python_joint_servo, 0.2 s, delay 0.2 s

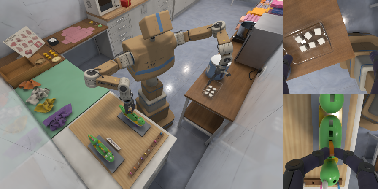R joints 126 63 -125 127 -77 12 41, 297 -376 992, -1 3 -100, -34 94 3, 1, tips 0 -8 145, 0 10 146. L joints 123 38 -126 88 -76 26 -135, 431 358 1042, 0 0 -100, 0 -100 0, 126, tips 0 75 146, 0 -74 147. Torso joints 543. Base. Camera 851 -525 1915, -56 26 -79, 49 87 -7
right.servo_j([2.199, 1.101, -2.180, 2.218, -1.348, 0.204, 0.708])
right.gripper.move(0.001)
right.move_thumb(0.000, -0.008, 0.145)
right.move_index(0.000, 0.010, 0.146)
left.servo_j([2.155, 0.662, -2.207, 1.540, -1.323, 0.448, -2.350])
left.gripper.move(0.126)
left.move_thumb(0.000, 0.075, 0.146)
left.move_index(0.000, -0.074, 0.147)
torso.move(0.543)
base.move(0.000, 0.000, 0.000)

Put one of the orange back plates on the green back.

right.servo_j([2.171, 1.101, -2.187, 2.215, -1.329, 0.176, 0.706])
right.gripper.move(0.000)
right.move_thumb(0.000, 0.007, 0.138)
right.move_index(0.000, -0.014, 0.133)
